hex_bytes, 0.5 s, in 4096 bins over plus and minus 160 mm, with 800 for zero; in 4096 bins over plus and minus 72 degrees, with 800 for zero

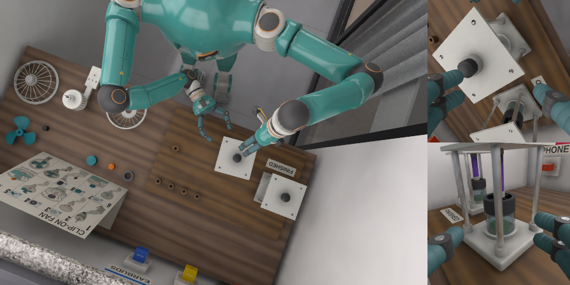R 22 987 113, 51 7 -86, -86 -1 -51, 70, tips 0 -44 145, 12 43 147, -12 43 146. L 134 818 58, -22 95 -21, 81 29 50, 69, tips 0 44 146, 12 -43 147, -12 -43 147. Base. Camera 1086, 0 100 7, 100 0 0

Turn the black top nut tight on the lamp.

80A7FD781800800800712800800800800800800800800800800800800800800800727800800800800800800800800800800800800
